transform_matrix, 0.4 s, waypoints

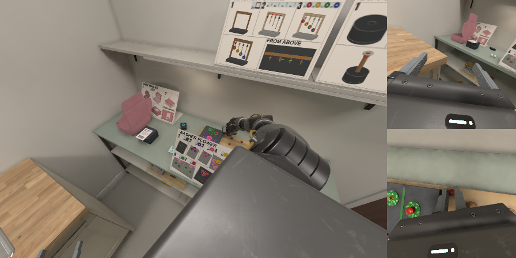R 392 -805 29, 29 -44 -85, -83 -56 0, 15. L 489 256 162, 82 -58 -7, -58 -81 -5, 110. Base. Head -48 45. Camera 105 -61 824, 47 -53 -71, -74 -67 0
right matrix: 0.472 -0.832 0.293 0.392 -0.707 -0.555 -0.437 -0.805 0.526 -0.001 -0.850 0.029; gripper: 0.015
left matrix: 0.029 -0.579 0.815 0.489 -0.080 -0.814 -0.575 0.256 0.996 -0.048 -0.070 0.162; gripper: 0.110
base: 0.000 0.000 0.000
head: -0.837 0.785

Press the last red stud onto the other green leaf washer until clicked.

right matrix: 0.472 -0.832 0.293 0.392 -0.707 -0.556 -0.437 -0.805 0.526 0.000 -0.850 0.035; gripper: 0.000
